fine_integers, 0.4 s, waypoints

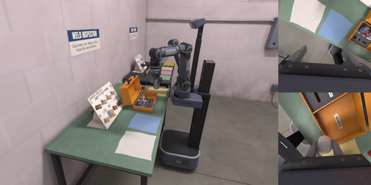R 340 12 161, -1 0 -100, 92 -39 -1, 42. L 297 570 402, 0 0 -100, 36 -93 0, 110. Base. Camera 148 1643 804, 21 -89 -40, -97 -24 2
34021,1247,16088,-26151,-17362,96,4180,29653,57010,40171,30852,5784,-44,11000,0,0,0

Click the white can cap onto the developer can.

44937,13060,16747,-27680,-14819,11,3966,29636,57003,40170,30852,5783,-48,11000,2,3,0
